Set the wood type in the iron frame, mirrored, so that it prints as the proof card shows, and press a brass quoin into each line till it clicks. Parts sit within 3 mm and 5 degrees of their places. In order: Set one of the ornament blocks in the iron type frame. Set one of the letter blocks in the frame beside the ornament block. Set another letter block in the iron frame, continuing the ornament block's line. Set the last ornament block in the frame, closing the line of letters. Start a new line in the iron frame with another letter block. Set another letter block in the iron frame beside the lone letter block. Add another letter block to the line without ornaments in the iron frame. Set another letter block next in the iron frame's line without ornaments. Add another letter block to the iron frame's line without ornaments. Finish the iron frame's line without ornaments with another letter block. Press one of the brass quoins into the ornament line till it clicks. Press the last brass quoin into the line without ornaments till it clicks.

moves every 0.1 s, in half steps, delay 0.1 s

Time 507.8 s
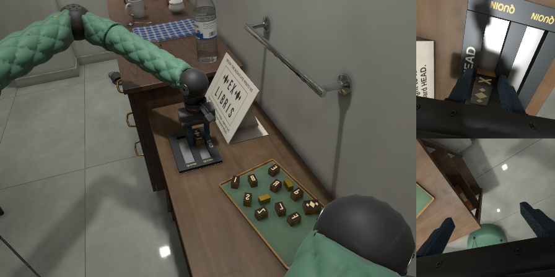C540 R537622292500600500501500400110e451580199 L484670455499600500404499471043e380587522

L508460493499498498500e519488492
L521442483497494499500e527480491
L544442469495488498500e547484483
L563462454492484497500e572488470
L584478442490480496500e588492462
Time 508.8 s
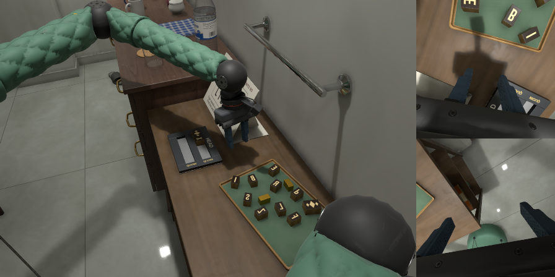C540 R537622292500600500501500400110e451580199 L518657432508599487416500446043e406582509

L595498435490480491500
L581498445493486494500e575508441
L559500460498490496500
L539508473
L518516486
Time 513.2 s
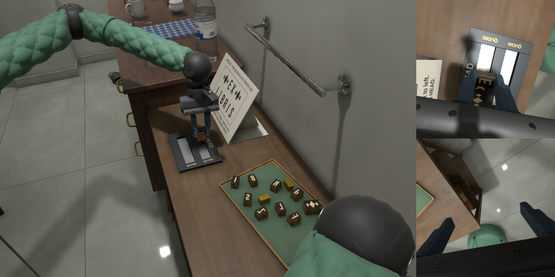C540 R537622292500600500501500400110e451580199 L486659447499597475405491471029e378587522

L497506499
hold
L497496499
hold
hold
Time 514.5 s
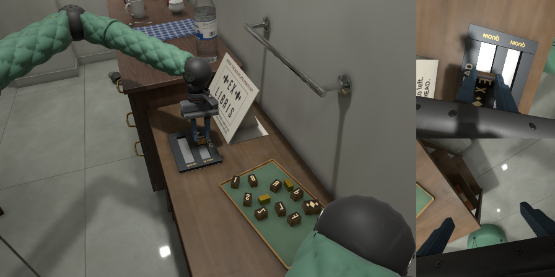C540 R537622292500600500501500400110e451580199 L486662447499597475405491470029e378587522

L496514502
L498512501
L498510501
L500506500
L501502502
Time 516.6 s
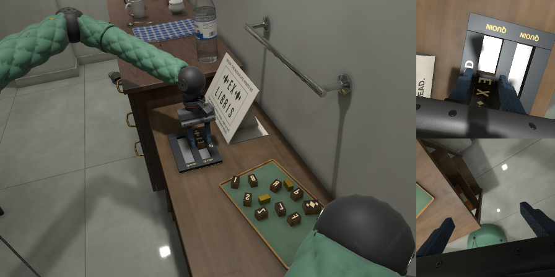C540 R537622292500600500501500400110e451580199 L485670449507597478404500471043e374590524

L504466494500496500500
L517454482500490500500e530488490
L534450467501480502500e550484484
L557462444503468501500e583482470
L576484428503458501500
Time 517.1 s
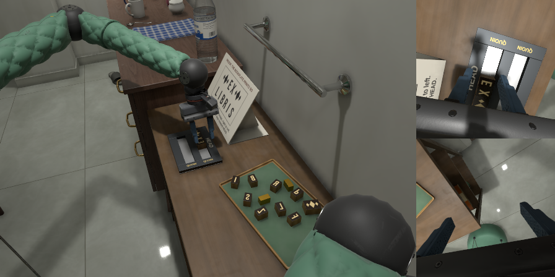C540 R537622292500600500501500400110e451580199 L490661446508597478407500463043e378587522

L591494417503448501500
L594496414503444501500
L596496409503444501500e628490428
L596496409503444501500
L597496410503444501500
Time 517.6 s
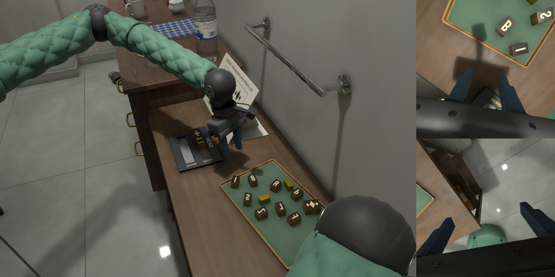C540 R537623292500600500501500400110e451580199 L513660425515598486434499425043e406584509

L595496411503444501500
L596496409503442501500e618498393
L595496411503444501500e610496388
L592496413501448502500e603502382
L588496414500454500500e592508382
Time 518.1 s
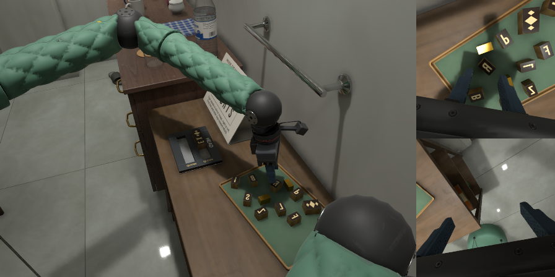C540 R537623292500600500501500400110e451580199 L540660401517599497481500402043e436582484

L576496428500466500500
L561494443499478498500
L536498466501488497500
L517500484
L505506496
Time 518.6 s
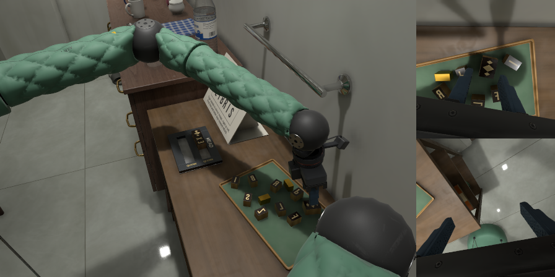C540 R537623292500600500501500400110e451580199 L558660383516599502509500400043e452582462

L500510500
hold
L498500501
hold
hold
hold
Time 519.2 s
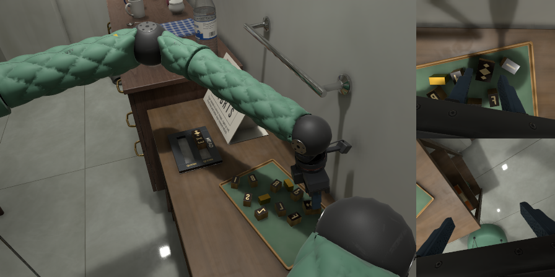C540 R537623292500600500501500400110e451580199 L559662382517599502509501400043e453583461

hold
L497496503
hold
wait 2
L500506500498498501500
L500516500
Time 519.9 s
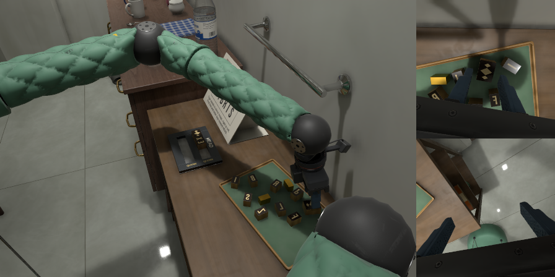C540 R537623292500600500501500400110e451580199 L559662383517599502509500400043e453583461

L497522499
L497522499
L497520499e508520484
L498516501e510514483
L498508501
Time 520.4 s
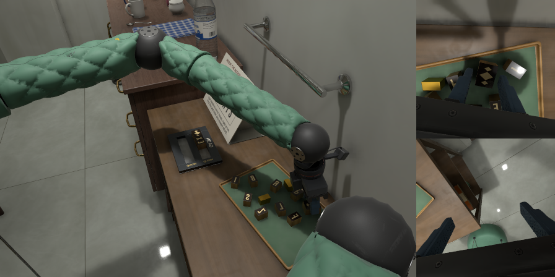C540 R537623292500600500501500400110e451580199 L559668383516599501510500400043e453587461

L497502499499500498472
hold
L498498501500500500500
hold
hold
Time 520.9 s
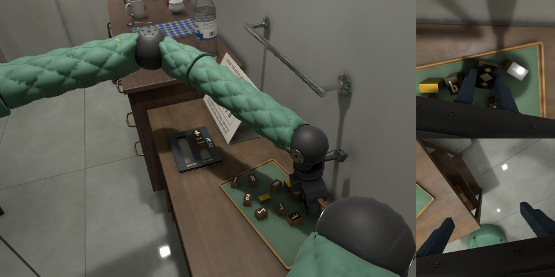C540 R537622292500600500501500400110e451580199 L559670383517599501510500400029e453587460

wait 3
L498482501
L496466502500502500500
L487452510500508500500
L472450522500516500500
L450462542501528502500e473490544
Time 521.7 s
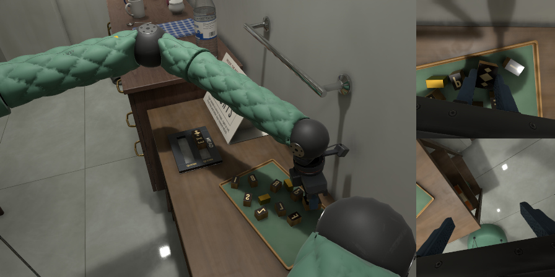C540 R537623292500600500501500400110e451580199 L558664383517599501507500400029e452585462

L429482559499542503500e456496566
L411496573497552503500
L400498582497558503500
L397496586497560503500
L397498586498562505500e419514581
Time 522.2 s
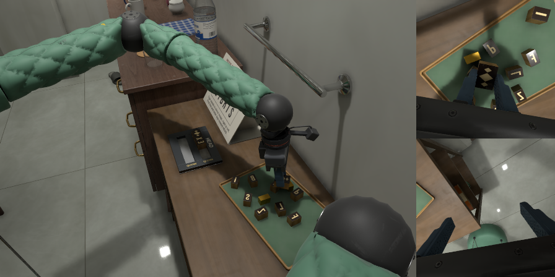C540 R537622292500600500501500400110e451580199 L539660400515599494467499405029e436583485

L394500585498562505500e415510576
L392498585497562503500e412512571
L394500585495562504500e410516565
L395498586495562504500e408514560
L398498583497554503500e409510552
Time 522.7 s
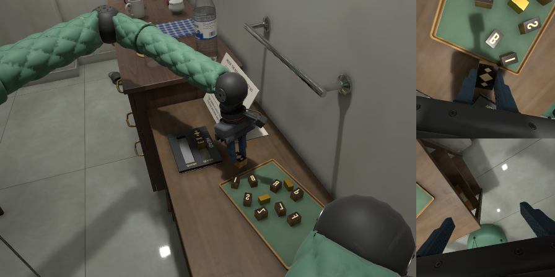C540 R537622292500600500501500400110e451580199 L511660423506599485422495438029e409585508

L407498575497544503500e420512542
L425496559497530503500e435510531
L445498544497518503500e457506517
L469502524499508503500
L487504510
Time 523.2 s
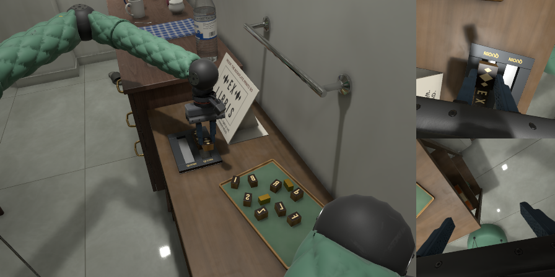C540 R537622292500600500501500400110e451580199 L490660441498598481405492469029e386586519

L496510502
L497514499
hold
L497500499
hold
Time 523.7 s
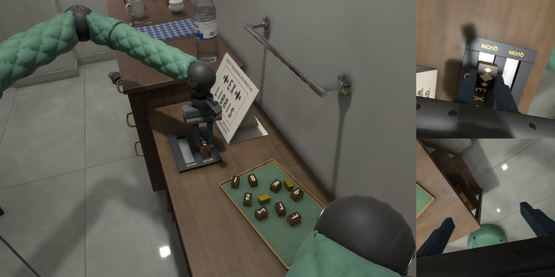C540 R537623292500600500501500400110e451580199 L488663442497598481405491470029e384587520

hold
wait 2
L498496496
L500496494
hold
hold
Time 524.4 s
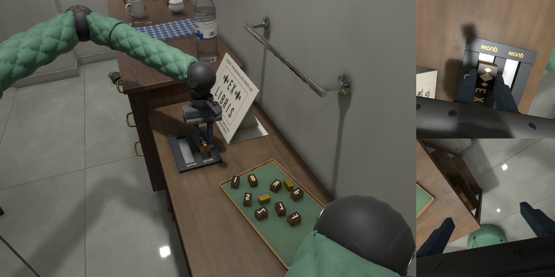C540 R537622292500600500501500400110e451580199 L488663442497598481405491470029e384587520

hold
L496502500
L494508502
L494512502
L496512502500502500500
L498510501
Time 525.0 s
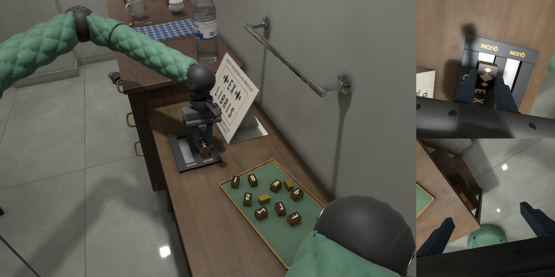C540 R537622292500600500501500400110e451580199 L488665442497598481405491470029e384588520

L500506500
L500502500
L500500500
L500502500502500495500
L498506501503500490500
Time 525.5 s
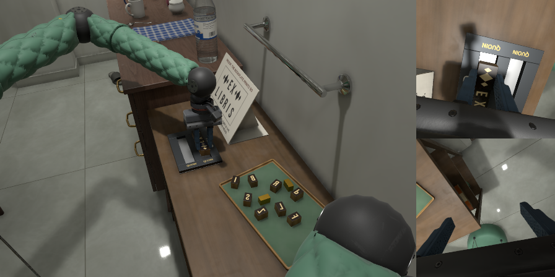C540 R537622292500600500501500400110e451580199 L488667443496598481405491471029e384589520

L496506502504500488500
L494506502504500490500
L496504502
L496500502501500497500
hold
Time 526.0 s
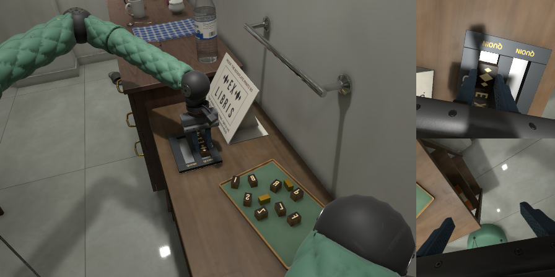C540 R537622292500600500501500400110e451580199 L487670443504599484404499471029e381589521

L497498499
hold
hold
L499498498500500500514
hold
hold
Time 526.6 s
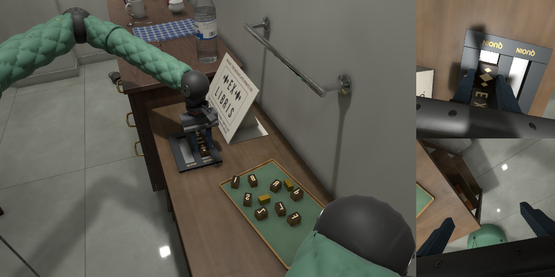C540 R537622292500600500501500400110e451580199 L487670444504599484404500471043e381590521

hold
L499488498
L498474496500498500500
L505456485500492500500
L516440470503482501500e539480484
L532444446505466502500
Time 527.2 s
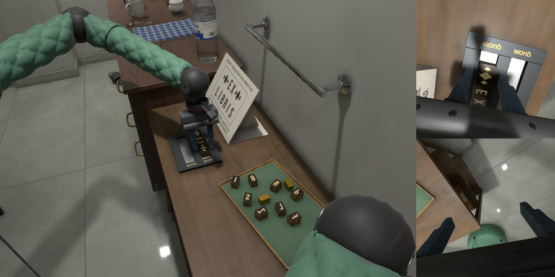C540 R537622292500600500501500400110e451580199 L488665442505599484405500468043e381589521

L547460420508450503500
L554486404509440507500
L562492392510432509500e637488424
L563496385510430509500e641488412
L561496386507432508500e634490404
